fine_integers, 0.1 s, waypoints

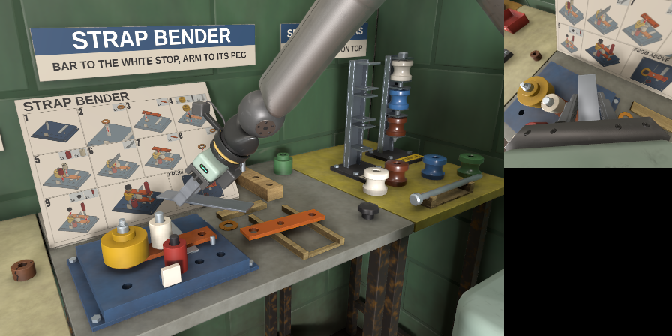R 561 377 108, 56 39 -73, 57 -82 0, 37. Camera -101 646 404, 80 -50 -33, -54 -84 -2
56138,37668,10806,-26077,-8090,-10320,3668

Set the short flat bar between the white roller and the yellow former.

56242,39145,11413,-26678,-6910,-10604,0
